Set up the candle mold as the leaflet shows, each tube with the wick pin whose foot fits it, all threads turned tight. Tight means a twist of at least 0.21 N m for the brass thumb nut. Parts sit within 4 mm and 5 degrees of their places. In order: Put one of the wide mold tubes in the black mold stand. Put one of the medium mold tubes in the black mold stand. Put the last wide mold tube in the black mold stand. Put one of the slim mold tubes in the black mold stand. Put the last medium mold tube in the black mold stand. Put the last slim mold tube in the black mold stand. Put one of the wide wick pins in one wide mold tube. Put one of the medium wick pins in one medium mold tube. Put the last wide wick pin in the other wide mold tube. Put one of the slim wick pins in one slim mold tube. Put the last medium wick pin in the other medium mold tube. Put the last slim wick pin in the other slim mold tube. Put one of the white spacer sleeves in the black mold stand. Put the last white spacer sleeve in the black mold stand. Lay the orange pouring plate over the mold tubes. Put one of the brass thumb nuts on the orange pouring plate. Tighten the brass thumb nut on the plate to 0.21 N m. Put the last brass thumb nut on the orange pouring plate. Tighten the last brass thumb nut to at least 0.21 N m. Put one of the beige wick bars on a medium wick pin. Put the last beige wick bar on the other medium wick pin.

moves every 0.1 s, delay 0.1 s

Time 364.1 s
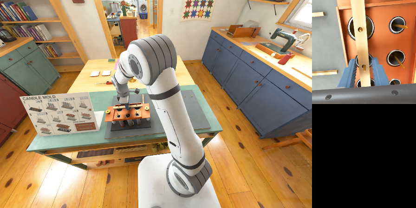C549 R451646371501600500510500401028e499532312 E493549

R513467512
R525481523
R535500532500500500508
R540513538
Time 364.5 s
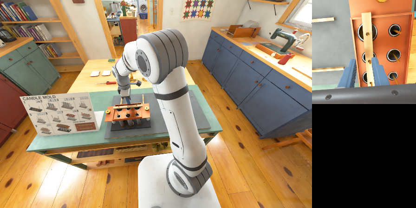C549 R458637378500600500510500401028e504530314 E493549

R541515539
R541516537
R541516537
R541516537
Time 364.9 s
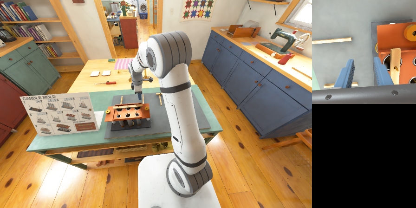C549 R473642392500600500510500401036e508533321 E493549

R540516537
R540515537
R541515538
R541516538
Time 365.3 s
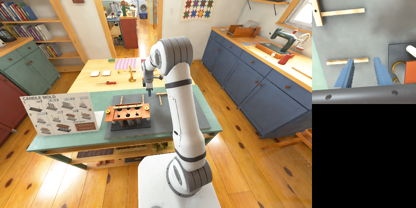C549 R490649407500600500510500401036e513540332 E493549

R541516537
R540516537
R540515537
R540516537
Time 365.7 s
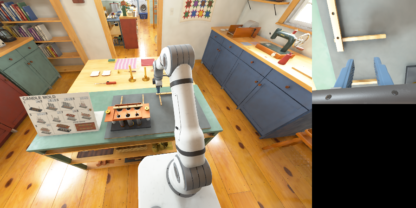C549 R509656425500600500510500401036e522552347 E493549

R539517536
R533523530
R525527522
R514526513
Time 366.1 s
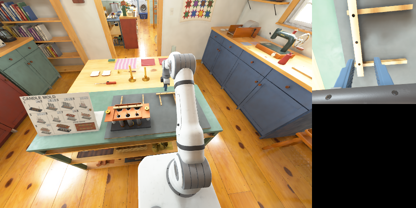C549 R523663437500600500510500401036e527561355 E493549

R506520506
R501510501
R500503499500500500500
hold
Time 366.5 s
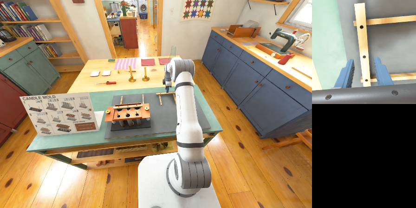C549 R527672440500600500510500401036e529568359 E493549

hold
R500508500
R500516500
R500520500
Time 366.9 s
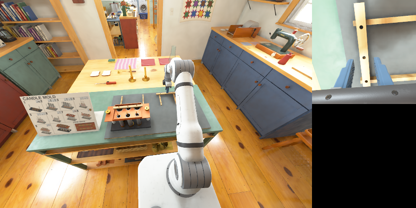C549 R527675440500600500510500401036e529570360 E493549

R500518500
R500514499
R500510499
hold
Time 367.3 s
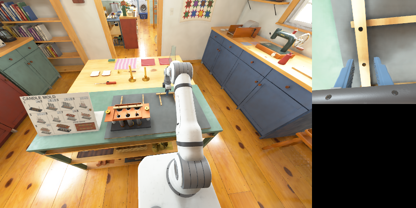C549 R527681440500600500510500401036e529573361 E493549

hold
hold
R500500500500500500473
hold
hold
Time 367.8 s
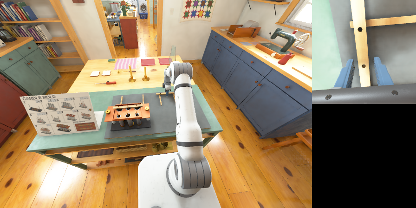C549 R527682440500600500510500401035e529573362 E493549

hold
hold
hold
hold
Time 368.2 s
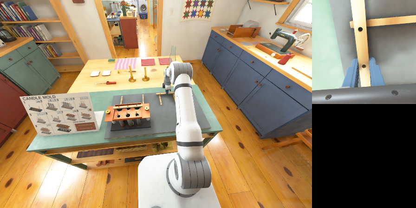C549 R527682440500600500510500401018e529573362 E493549

hold
R499490500
R499479499
R496465495
R491457489
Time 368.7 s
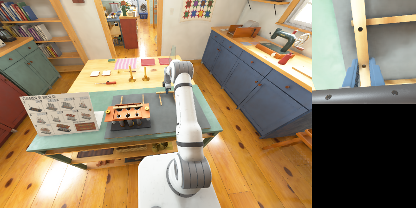C549 R526674440500600500510500401018e529569359 E493549

R483455480
R475460471
R469469464
R465477460
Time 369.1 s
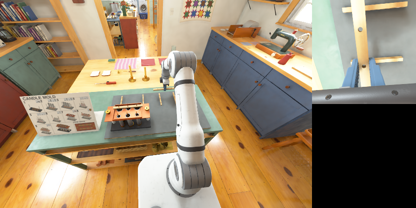C549 R516658429500600501510501401018e524553348 E493549

R464483458
R463484457
R463484457
R463484457
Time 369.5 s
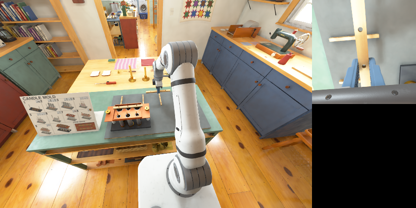C549 R503652414500600501510500401018e519544339 E493549

R463485458
R463485458
R463484458
R463484457
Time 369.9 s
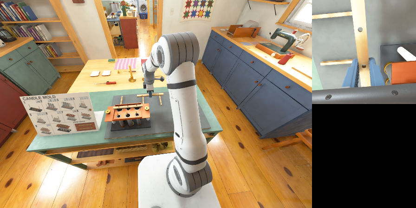C549 R486644394500600501510500401018e513533322 E493549

R463484457
R463484458499501500500
R463484458
R463485458
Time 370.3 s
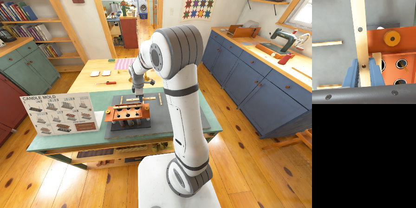C549 R472639379501600500510500400018e510528313 E493549

R463485457500500501500
R464487459
R469500464
R476514473
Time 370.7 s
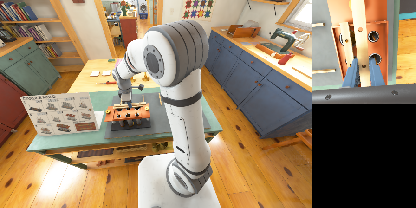C549 R457633361500600501509501400018e508525302 E493549

R486521485
R495519495
R500511499
hold
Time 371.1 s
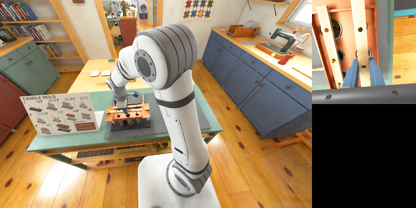C549 R452641356500600500509500400018e503526302 E493549

hold
hold
R501504501
R501507500500499500500
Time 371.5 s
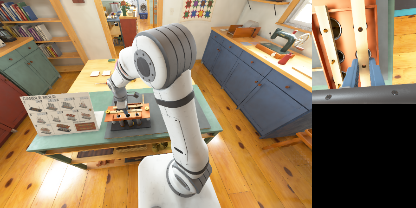C549 R452641356500600500509500400018e503526302 E493549

R501508500
R500508500
R500508500
R500507500
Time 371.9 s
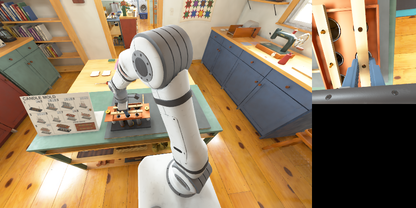C549 R453645356500600500510500401018e502527303 E493549

R500506500
R500506500
R500507500
R500506500
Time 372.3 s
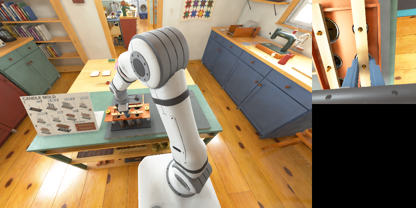C549 R453648356500600500510500401018e500528305 E493549

hold
R500501500
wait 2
R500501500500500500510
hold
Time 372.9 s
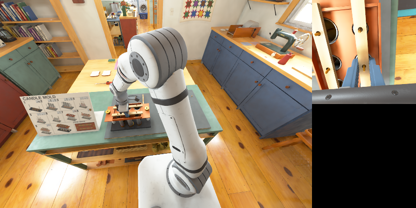C549 R453649356500600500510500401018e500528305 E493549

hold
hold
R500500500
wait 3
R500493500
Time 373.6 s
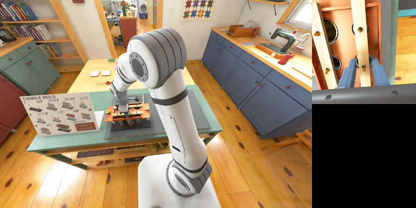C549 R453649356500600500510500401028e500528305 E493549

R500485500
R500474500
R500467500
R500460499
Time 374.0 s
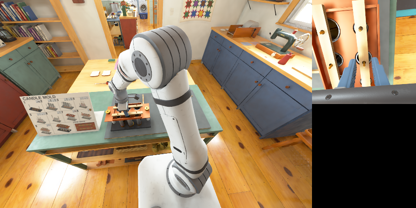C549 R453643356500600500510500401028e502526303 E493549

R500457499
R500460500
R500466500
R500476500
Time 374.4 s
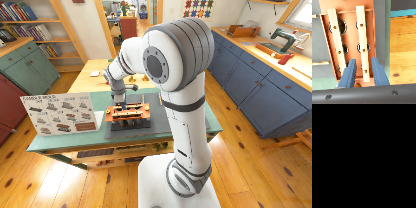C549 R452627356500600501510501401028e508523297 E493549

R500484500
R500492500
hold
hold
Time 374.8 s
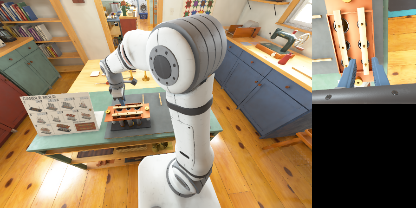C549 R452619356500600500510500401028e511522294 E493549

hold
hold
hold
hold
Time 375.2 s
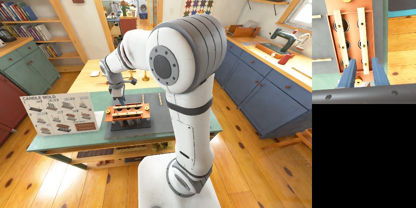C549 R452619356500600500510500401028e511522294 E493549

hold
hold
hold
hold
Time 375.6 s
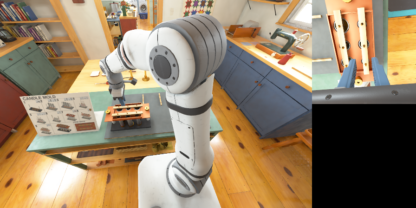C549 R452619356500600500510500401028e511522294 E493549

done
